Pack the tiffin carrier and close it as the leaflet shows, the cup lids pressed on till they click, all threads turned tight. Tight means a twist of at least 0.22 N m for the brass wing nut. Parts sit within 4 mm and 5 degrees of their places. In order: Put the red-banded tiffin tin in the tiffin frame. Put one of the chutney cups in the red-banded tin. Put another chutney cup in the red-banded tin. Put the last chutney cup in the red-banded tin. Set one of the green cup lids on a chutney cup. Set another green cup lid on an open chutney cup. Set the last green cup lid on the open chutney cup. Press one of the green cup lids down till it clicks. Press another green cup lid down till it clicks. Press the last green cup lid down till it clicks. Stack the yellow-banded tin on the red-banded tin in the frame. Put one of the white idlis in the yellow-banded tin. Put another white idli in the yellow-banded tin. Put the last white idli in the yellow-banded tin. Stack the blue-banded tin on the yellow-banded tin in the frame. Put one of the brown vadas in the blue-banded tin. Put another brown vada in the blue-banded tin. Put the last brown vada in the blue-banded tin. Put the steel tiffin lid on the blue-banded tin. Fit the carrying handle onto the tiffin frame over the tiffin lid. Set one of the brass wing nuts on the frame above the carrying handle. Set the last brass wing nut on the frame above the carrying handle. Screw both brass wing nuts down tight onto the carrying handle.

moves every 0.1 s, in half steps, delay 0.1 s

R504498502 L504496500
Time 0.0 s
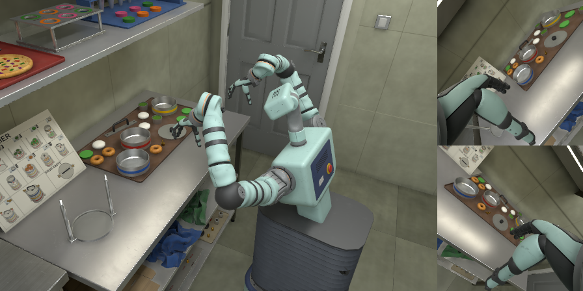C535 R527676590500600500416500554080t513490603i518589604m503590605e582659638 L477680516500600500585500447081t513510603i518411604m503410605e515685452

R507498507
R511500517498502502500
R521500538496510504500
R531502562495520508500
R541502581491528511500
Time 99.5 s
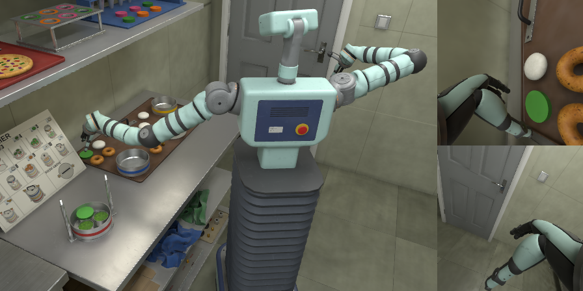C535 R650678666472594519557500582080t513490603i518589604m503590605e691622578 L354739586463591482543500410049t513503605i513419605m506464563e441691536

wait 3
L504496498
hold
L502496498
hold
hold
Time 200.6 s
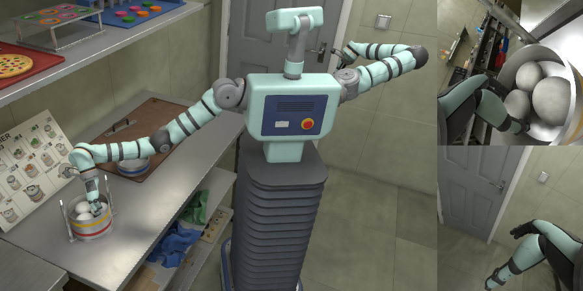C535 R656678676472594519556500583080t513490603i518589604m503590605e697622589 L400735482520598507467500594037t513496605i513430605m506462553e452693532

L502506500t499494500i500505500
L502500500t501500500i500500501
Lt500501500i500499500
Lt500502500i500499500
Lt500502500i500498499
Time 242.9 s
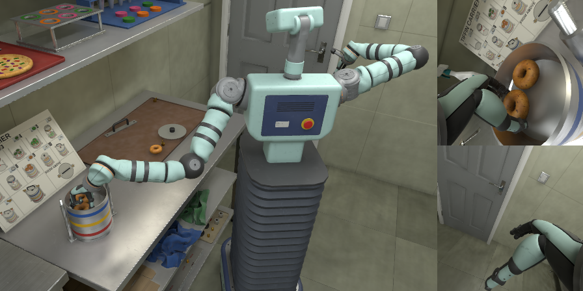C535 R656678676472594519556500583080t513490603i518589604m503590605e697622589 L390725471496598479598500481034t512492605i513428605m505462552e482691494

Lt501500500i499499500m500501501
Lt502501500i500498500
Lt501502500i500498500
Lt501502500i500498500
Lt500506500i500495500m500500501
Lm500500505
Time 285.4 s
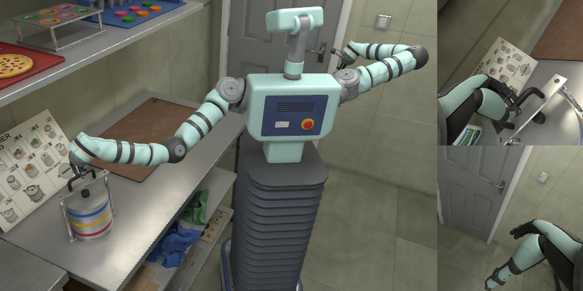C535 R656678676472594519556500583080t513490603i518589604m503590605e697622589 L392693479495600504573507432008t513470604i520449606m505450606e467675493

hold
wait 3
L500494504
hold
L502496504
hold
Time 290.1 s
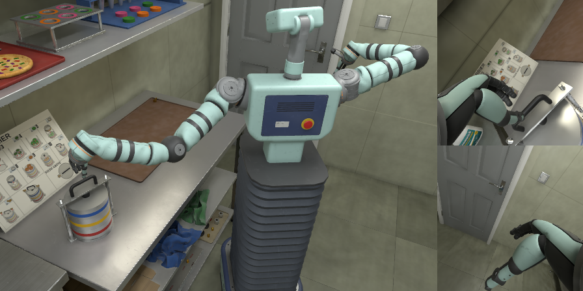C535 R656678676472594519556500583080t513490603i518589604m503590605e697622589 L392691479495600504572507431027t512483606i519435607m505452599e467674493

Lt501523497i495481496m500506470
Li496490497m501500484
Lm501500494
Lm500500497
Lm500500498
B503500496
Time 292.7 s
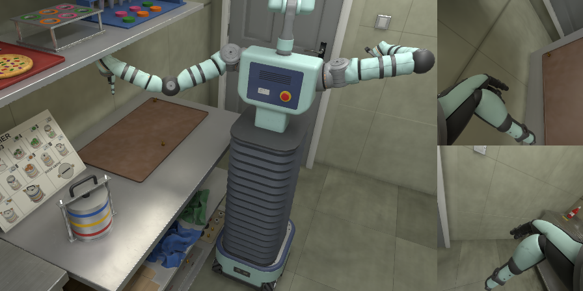C535 R707678674485594531590500544080t513490603i518589604m503590605e698622576 L380690636498600506528507404061t513511603i513411604m505463562e451673609

hold
hold
hold
hold
hold
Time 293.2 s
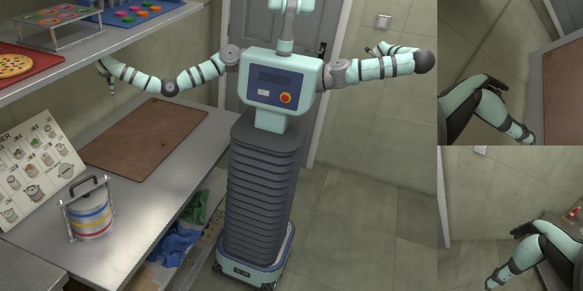C535 R706678675485594531590500544080t513490603i518589604m503590605e699622578 L379691636498600506528507404061t513511603i513411604m505463562e451674610

hold
hold
hold
hold
hold
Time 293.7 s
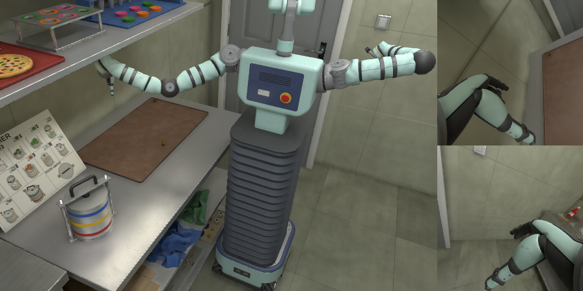C535 R706678674485594531590500544080t513490603i518589604m503590605e699622577 L379691635498600507528507404061t513511603i513411604m505463562e451674609

hold
hold
hold
hold
hold
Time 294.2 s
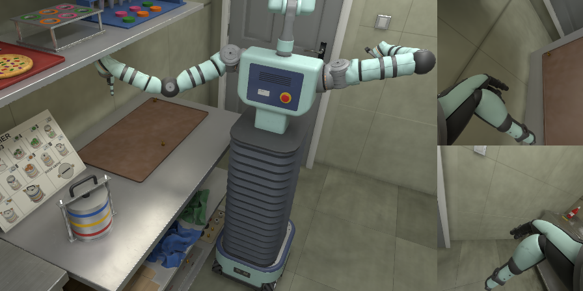C535 R706678674485594531590500544080t513490603i518589604m503590605e699622578 L379691635498600506528507404061t513511603i513411604m505463562e451674609

hold
L505496512t500490502i500510502
L508498525500498500500t500484502i500516502
L516508547498496500500t500484501i500516501
L523518566498492498500t500488500i500512500
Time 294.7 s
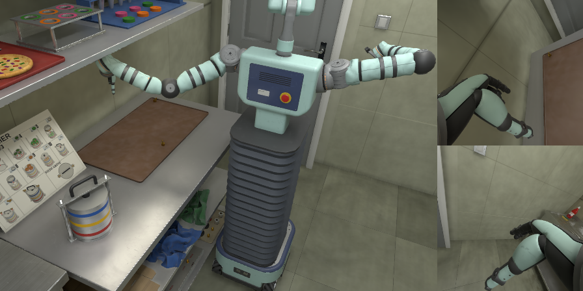C535 R706678674485594531590500544080t513490603i518589604m503590605e699622578 L380691639498600506529507405045t513500605i513422606m505463562e452675610

L529526584498490496500t500490500i500511500e514550529
L534532594496488496500t500488500i500512500e515552537
L534536598494484495500t500487500i500512500e517548537
L534538596493482493500i500505500e515542539
L535540591494482495500t500498500i500505500e515538541
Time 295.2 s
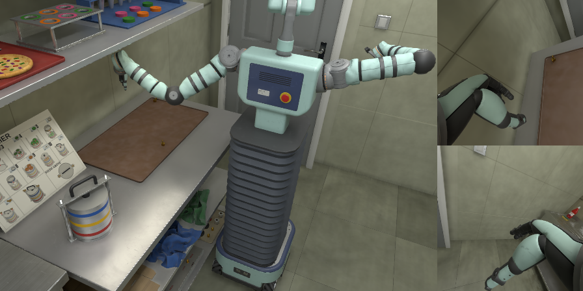C535 R706678674485594531590500544080t513490603i518589604m503590605e699622578 L388701663501600501541500409019t513483605i513440606m505463562e456688618

L535540591496484494500t500497500e515536543
L535542589496486496500t500498499i500504499e518534545
L537546587498486498500t500493498i501508498m500500498e522536544
L537546587500488502500t500499500i500502500m500500501e526536546
L537548587502490504500t500496499i500504499m500500499e530538548
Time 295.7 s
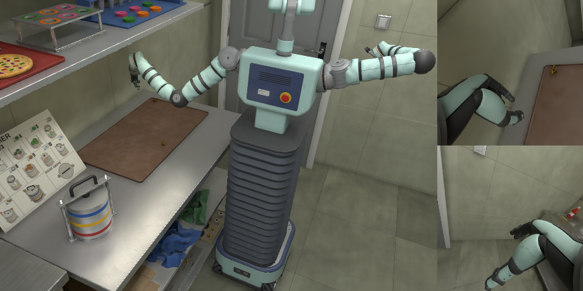C535 R706678674485594531590500544080t513490603i518589604m503590605e699622578 L398714688504600497554495416010t513477604i513446604m505463561e460698630

L539548585504492504500t500495499i500505499m500500497e532534546
L539550583504494504500t499501500i499497500m500500501e534532545
L537550583504494506500
L536552579502494504500m500500502
L532552568502494502500t500502501i500498501m500500501
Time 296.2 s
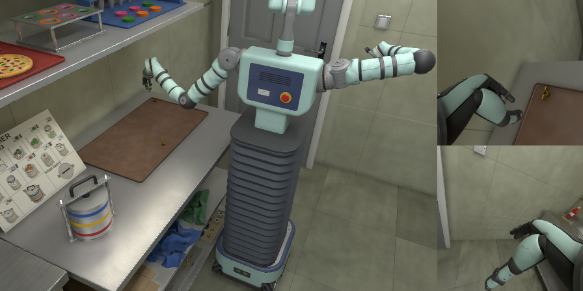C535 R706678674485594531590500544080t513490603i518589604m503590605e699622578 L408728712500600500561499420010t513477604i513445605m505464562e469707643

L524550554502494502500
L515538535
L507524517500498500500
L504510506
hold
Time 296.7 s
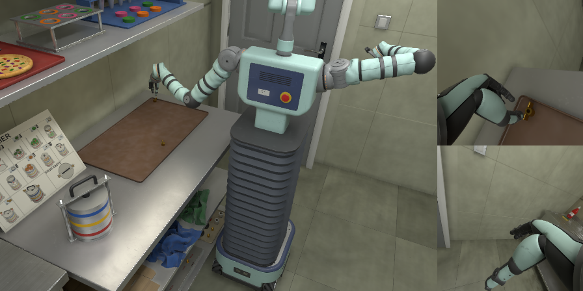C535 R706678674485594531590500544080t513490603i518589604m503590605e699622578 L413740724500600500563500423012t513478605i513443606m505464563e474710651

hold
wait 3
L498496498
hold
L498498498
hold
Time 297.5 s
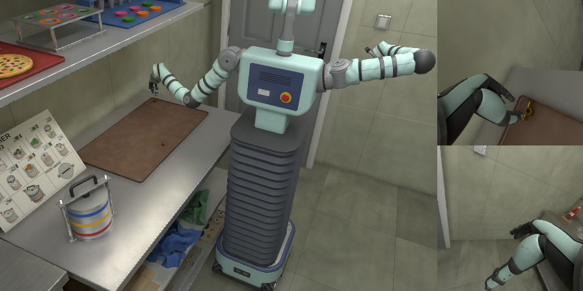C535 R706678674485594531590500544080t513490603i518589604m503590605e699622578 L413740723500600500563500423012t513478605i513443606m505464563e474710651

hold
L502510498
L502526498
L500538500
L500542500
L502534500
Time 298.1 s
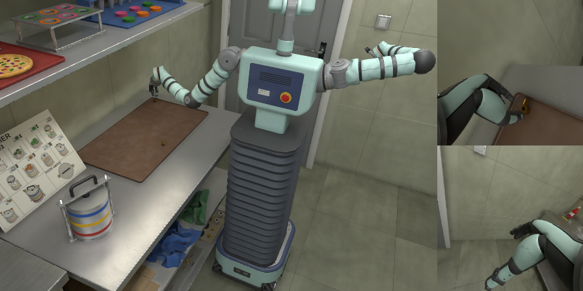C535 R706678674485594531590500544080t513490603i518589604m503590605e699622578 L413745723500600500563500423012t513478605i513443606m505464563e475711651

L502520500
L500506498
hold
hold
Lt500496500i500503500
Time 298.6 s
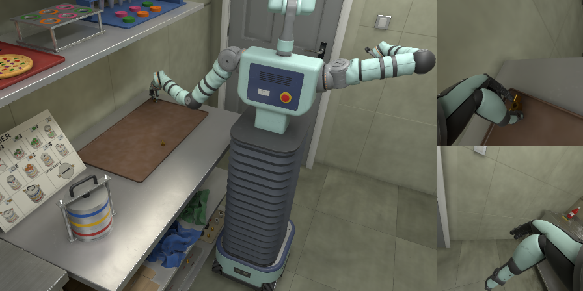C535 R706678674485594531590500544080t513490603i518589604m503590605e699622578 L413751724500600500563500423012t513478605i513443606m505464563e476711651

Lt500494500i500506500
hold
Lt500495500i500506500
Lt500499500
Lt501495498i501506498m500500499
Lt501491497i502509497m500500497
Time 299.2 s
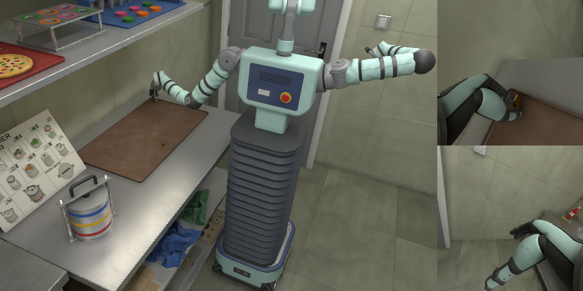C535 R706678674485594531590500544080t513490603i518589604m503590605e699622578 L413751724500600500563500423005t513474605i513448606m505464563e476711651

hold
Lt501490497i501508497m500500497
Lm500500497
hold
hold
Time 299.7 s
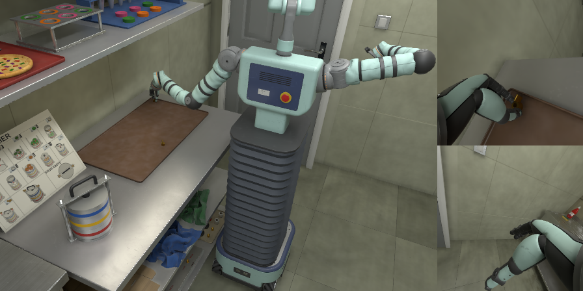C535 R706678674485594531590500544080t513490603i518589604m503590605e699622578 L413751724500600500563500423004t513473604i513450605m505464559e476711651

L500486498m500500497
L500472498
L500452500
L500430500m500500498
L500410498
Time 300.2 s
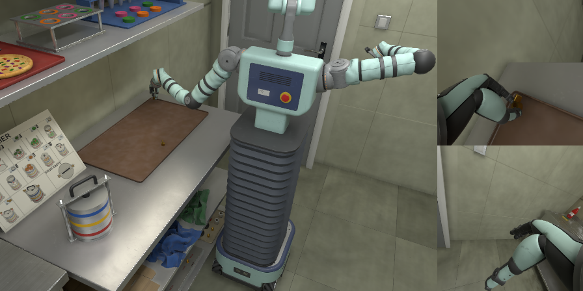C535 R706678674485594531590500544080t513490603i518589604m503590605e699622578 L413745724500600500563500423004t513473604i513449605m505463555e475711651

L500400498
L500406498m500499498e484484519
L500420500e486484521
L500444500e489486515
L500466498
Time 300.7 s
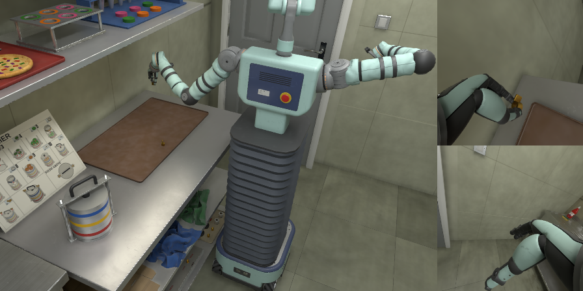C535 R706678674485594531590500544080t513490603i518589604m503590605e699622578 L413721723500600500563500423004t513473604i513449605m505463553e470707654

L500482498
hold
hold
hold
B498499504
B490495516
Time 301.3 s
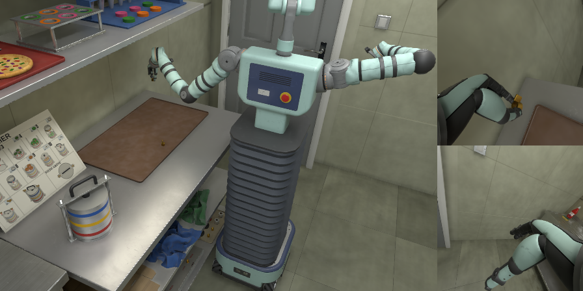C535 R706678674485594531590500544080t513490603i518589604m503590605e699622578 L413717723500600500563500423004t513473604i513449605m505462553e469705655

B480490532
B471485546
B464481557
B460478564
B459478566
